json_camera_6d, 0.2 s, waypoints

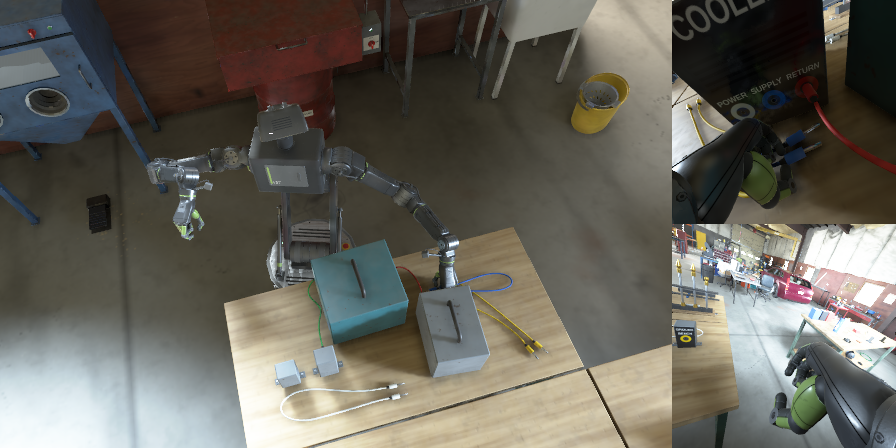R -527 40 1988, 26 77 59, -43 64 -64, 16, tips 17 25 106, 17 68 107, 6 44 74, -10 40 66, -22 39 59. L 417 272 2181, -21 56 80, -28 -82 50, 6, tips 18 -32 106, 18 -61 108, 6 -43 74, -10 -40 66, -21 -39 59. Base. Camera 2040, -6 -50 -86
{"right": {"position": [-0.527, 0.040, 1.988], "rotation": [0.864, 0.088, -0.496, -0.432, 0.637, -0.639], "gripper": 0.016, "thumb": [0.017, 0.025, 0.106], "index": [0.017, 0.068, 0.107], "middle": [0.006, 0.044, 0.074], "ring": [-0.010, 0.040, 0.066], "little": [-0.022, 0.039, 0.059]}, "left": {"position": [0.417, 0.272, 2.181], "rotation": [-0.936, 0.123, -0.329, -0.282, -0.820, 0.498], "gripper": 0.006, "thumb": [0.018, -0.032, 0.106], "index": [0.018, -0.061, 0.108], "middle": [0.006, -0.043, 0.074], "ring": [-0.010, -0.040, 0.066], "little": [-0.021, -0.039, 0.059]}, "base": [0.000, 0.000, 0.000]}

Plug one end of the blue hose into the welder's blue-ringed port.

{"right": {"position": [-0.527, 0.040, 1.988], "rotation": [0.860, 0.096, -0.501, -0.439, 0.638, -0.632], "gripper": 0.017, "thumb": [0.017, 0.025, 0.107], "index": [0.018, 0.069, 0.108], "middle": [0.006, 0.044, 0.075], "ring": [-0.010, 0.040, 0.066], "little": [-0.021, 0.040, 0.059]}, "left": {"position": [0.417, 0.272, 2.184], "rotation": [-0.936, 0.125, -0.330, -0.283, -0.824, 0.491], "gripper": 0.001, "thumb": [0.017, -0.035, 0.106], "index": [0.018, -0.055, 0.107], "middle": [0.006, -0.044, 0.075], "ring": [-0.010, -0.040, 0.066], "little": [-0.020, -0.039, 0.060]}, "base": [0.000, 0.000, 0.001]}
